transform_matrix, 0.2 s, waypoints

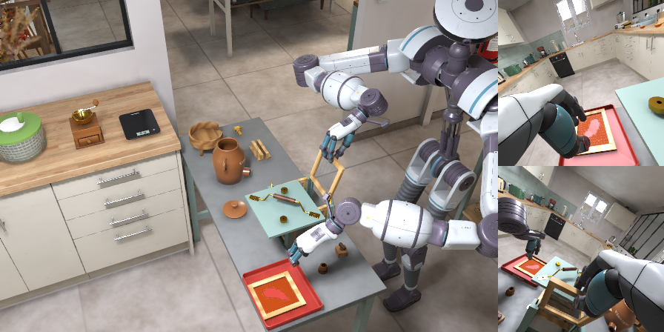R 527 5 349, 27 6 -96, 96 -1 27, 6, tips 22 44 153, 34 70 155, 9 71 154. L 782 266 179, 15 -18 -97, -96 -26 -10, 31, tips 21 -32 153, 33 -83 154, 9 -84 154. Base. Camera 1320 1166 1514, -27 -70 -66, -93 37 -1
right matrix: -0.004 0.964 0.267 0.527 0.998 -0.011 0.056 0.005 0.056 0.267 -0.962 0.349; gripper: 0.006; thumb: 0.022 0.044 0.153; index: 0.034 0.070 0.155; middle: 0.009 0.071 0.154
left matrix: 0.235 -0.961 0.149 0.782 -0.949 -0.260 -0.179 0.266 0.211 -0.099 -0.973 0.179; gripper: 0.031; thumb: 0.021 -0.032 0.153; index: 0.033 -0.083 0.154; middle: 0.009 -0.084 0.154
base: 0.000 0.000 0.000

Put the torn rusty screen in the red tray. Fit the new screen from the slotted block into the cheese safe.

right matrix: -0.009 0.965 0.263 0.525 0.998 -0.009 0.067 0.006 0.067 0.263 -0.963 0.349; gripper: 0.000; thumb: 0.027 0.067 0.145; index: 0.032 0.057 0.150; middle: 0.008 0.061 0.149
left matrix: 0.361 -0.929 0.085 0.771 -0.897 -0.370 -0.241 0.257 0.255 0.011 -0.967 0.187; gripper: 0.026; index: 0.034 -0.083 0.154; middle: 0.009 -0.083 0.154
